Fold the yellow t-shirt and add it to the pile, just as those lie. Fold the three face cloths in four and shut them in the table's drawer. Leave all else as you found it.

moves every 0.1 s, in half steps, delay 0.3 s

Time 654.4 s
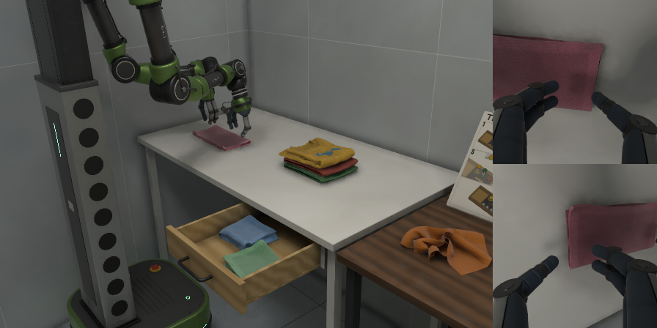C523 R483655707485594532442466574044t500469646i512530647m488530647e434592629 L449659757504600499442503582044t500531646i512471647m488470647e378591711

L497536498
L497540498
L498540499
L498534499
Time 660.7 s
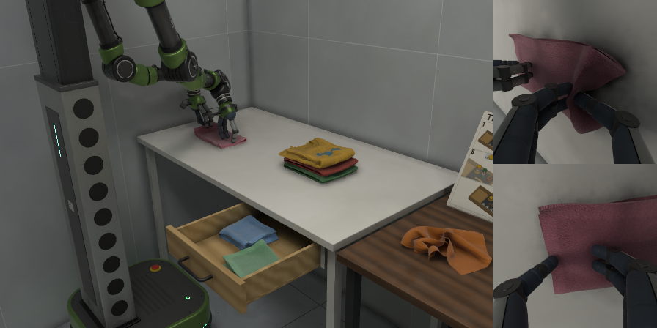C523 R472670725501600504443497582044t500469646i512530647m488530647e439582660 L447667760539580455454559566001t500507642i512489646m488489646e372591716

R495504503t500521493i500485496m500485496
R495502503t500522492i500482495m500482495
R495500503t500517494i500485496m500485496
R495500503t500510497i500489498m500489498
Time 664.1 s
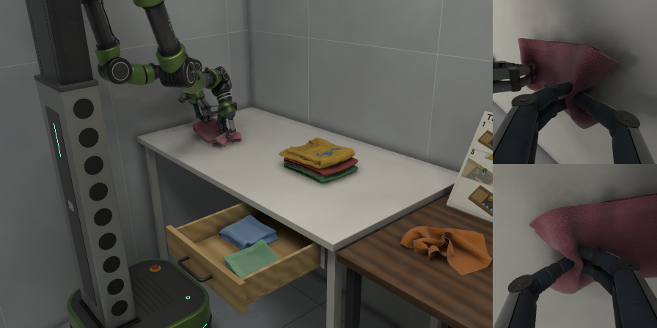C523 R470667728493598518444481580004t500491642i512512645m488512645e438586652 L446659757538583459451556568001t500507642i512489646m488489646e368592712

R505454465518496512500 L498466470
R504450460518496512500 L498466468503498500500
R505448455518496512500m500484493 L498468468503498500500
R505450455517496511500 L498470468502496501500
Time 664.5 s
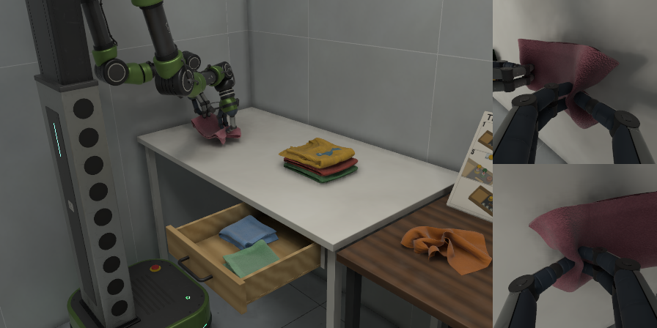C523 R470660724486594530444467576003t500491642i512512645m488512646e436590641 L446653753538584461449554567001t500507642i512490646m488489646e366593710

R505452458515496510500 L498474473
R503462464512498507500 L499482476502498501500
R501470473508498506500 L499486482
R500482484
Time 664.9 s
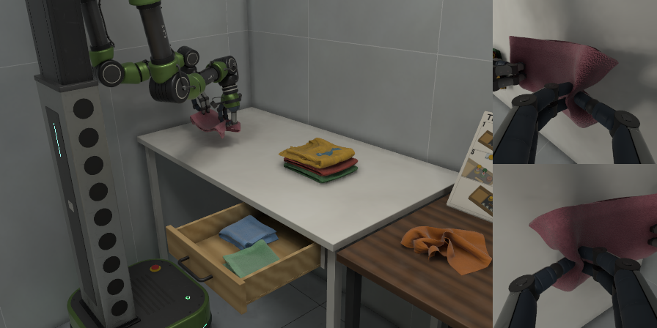C523 R471650717478589541446454570003t500492642i512512645m488512646e434592630 L446647748539585463448553567001t500507642i512490646m488489646e363593707

Lt500484492
L498498499
R498500499
hold
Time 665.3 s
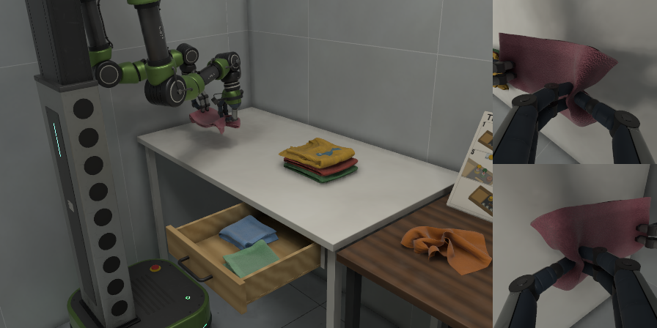C523 R472645712474585545447448567003t500492641i512512645m488512646e432593625 L446644745539585464447552567001t500508642i512490646m488489646e361593705

hold
B495498500
B486493500
B476488500
R495496491503500500500 B466483500
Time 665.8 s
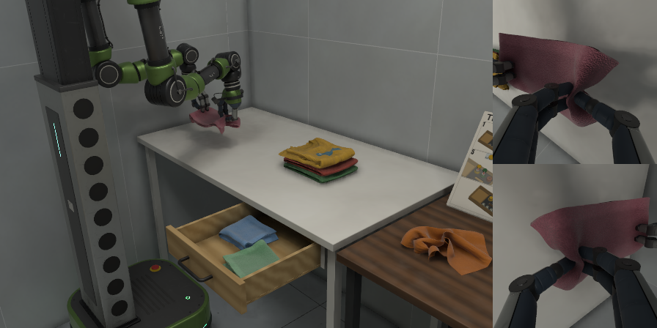C523 R472644712474585545447448567003t500492641i512512645m488512646e432593625 L446644745539585464447552567001t500507642i512490646m488489646e361593705

R496496489 B458479500
B451476500
B447474500
B444472500
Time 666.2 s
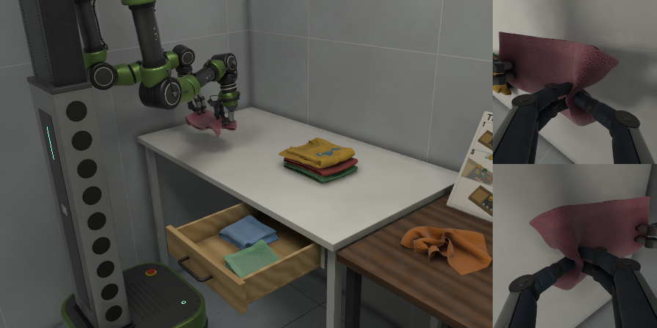C523 R469645706474585545447448567003t500492641i512512645m488512646e427593615 L442645738539585464447552566001t500507642i512490646m488489646e356593695

B442471500
B442471500
B444472500
B447474500
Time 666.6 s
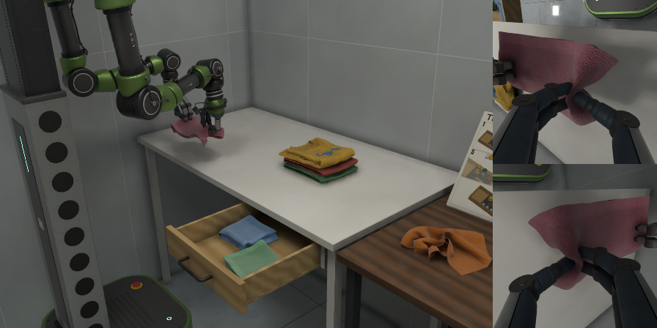C523 R456644679474585546447448567003t500492641i512512645m488512646e416593592 L430644711539585464447552567001t500507642i512490646m488489646e346593672

B452476500
B460480500
B468484500
B476488500
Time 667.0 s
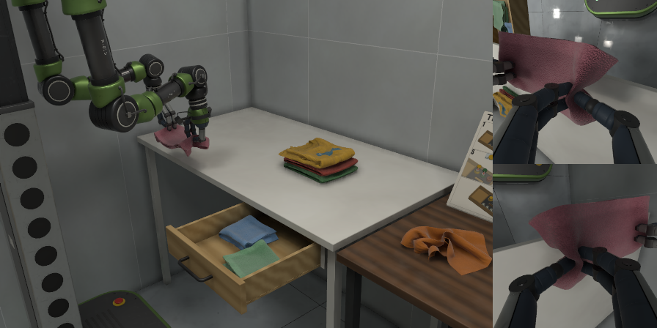C523 R445644653474585546447448566003t500492641i512512645m488512646e405593567 L418644686539585464447552567001t500507642i512490646m488489646e334593647

B486493501
B495497500
B498494500
B496485500
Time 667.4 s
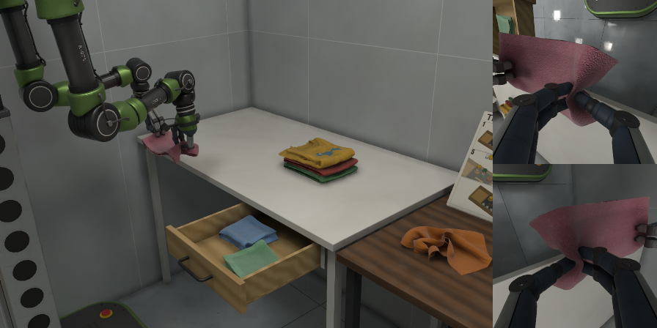C523 R438644638474585546447448566003t500492641i512512645m488512646e398593552 L411644670539585465447552567001t500507642i512490646m488489646e327593632

B493475500
B490466499
B488458499
B486451499
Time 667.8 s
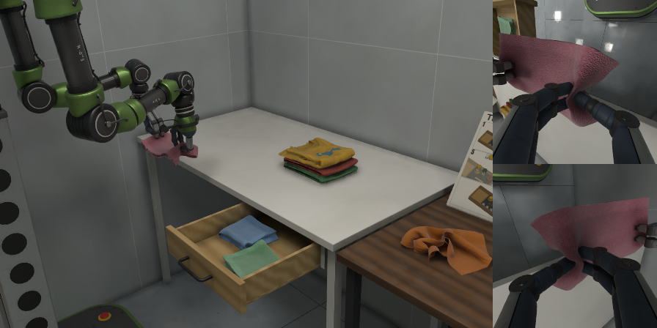C523 R438645636474585545446448567003t500492641i512512645m488512646e398593548 L412645668539585464447553566001t500507642i512490646m488489646e328593628

B484446499
B483441499
B483438499
B482436499
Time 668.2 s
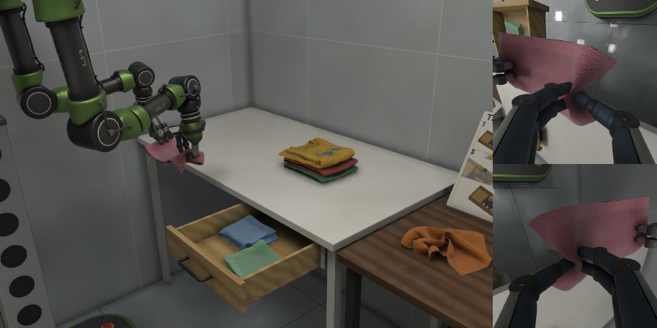C523 R446644617474585546447448567003t500492641i512512645m488512646e405593530 L419644649539585464447552567001t500507642i512490646m488489646e335593611

B481435499
B481436499
B482438499
B484442499
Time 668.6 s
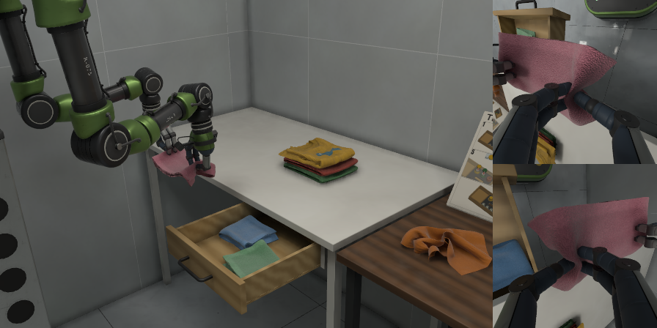C523 R457645591474585546447448567003t500492641i512512645m488512646e416593504 L431644624539585464447552567001t500507642i512490646m488489646e346593585

B485447499
B487453499
B489460500
B491468500
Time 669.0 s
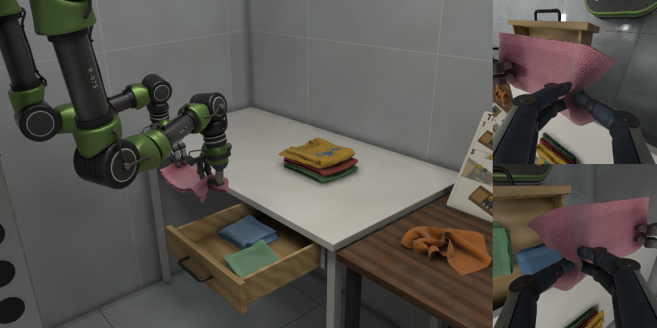C523 R468644564474585546447448567003t500492641i512512645m488512646e427593478 L442644596538585464447552567001t500507642i512490646m488489646e357593559

B493477500
B496486500
hold
hold
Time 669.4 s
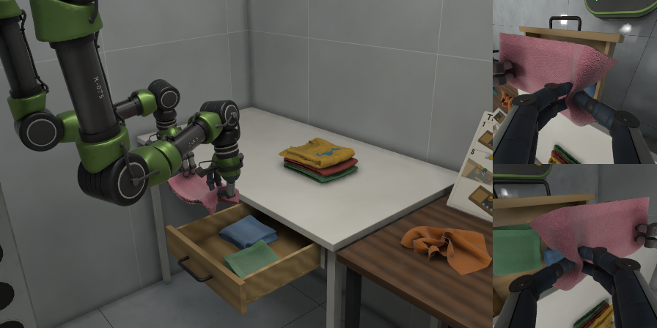C523 R476645546474585546447447567003t500492641i512512645m488512646e434593460 L450644579538585464447552567001t500507642i512490646m488489646e365593541

hold
hold
hold
hold
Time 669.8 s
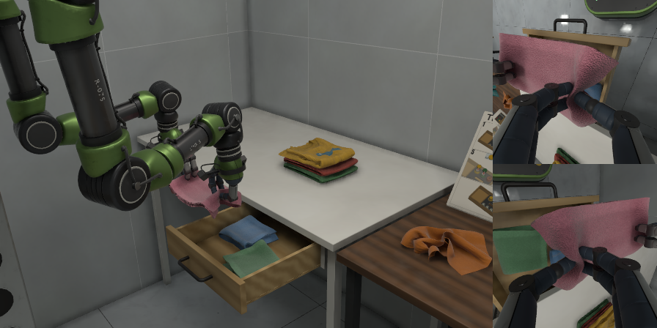C523 R477644543474585546447448567003t500492641i512512645m488512646e436593457 L451644576538585464447552567001t500507642i512490646m488489646e366593538

hold
hold
hold
hold
